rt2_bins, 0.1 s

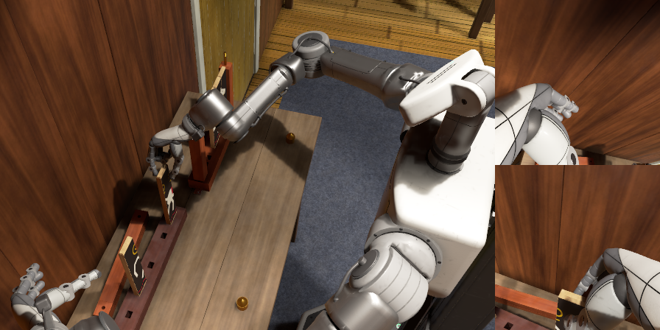R 684 18 253, -3 43 -90, 99 13 3, 15, tips 15 28 134, 16 73 136, 7 47 80, -11 43 71. L 619 436 487, 12 -91 -40, -92 -25 29, 104, tips 9 10 133, 25 -112 135, 7 -113 135, -11 -113 131. Base. Camera 155 692 1305, 25 -58 -78, -92 -39 0

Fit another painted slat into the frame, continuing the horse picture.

0 128 128 128 128 128 128 227 128 129 128 128 126 128 128 128 128 128 128 128 128 128 128 128 128 128 0 128 128 128 128 128 128 128 128 128 128 128 128 128 128 128
